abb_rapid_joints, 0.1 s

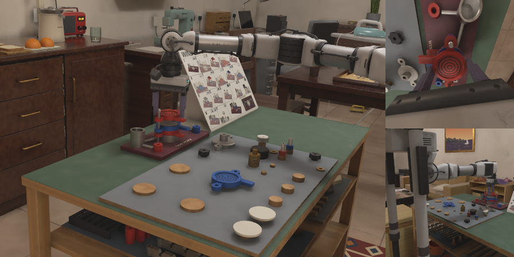R joints 21 90 -90 55 -90 91 -71, 905 76 101, 0 -1 -100, 96 27 0, 75. Torso joints 602. Base. Camera 153 1233 497, 47 -83 -31, -86 -51 6
MoveAbsJ [21.1,90.0,-89.6,55.4,-90.5,90.7,-71.2], vmax, fine, tool0;
g_MoveTo 75.1;
Set_torso [601.7];
Set_base [0.0,0.0,0.0];

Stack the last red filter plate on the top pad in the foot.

MoveAbsJ [21.2,88.6,-90.2,55.4,-91.1,89.2,-71.3], vmax, fine, tool0;
g_MoveTo 71.1;
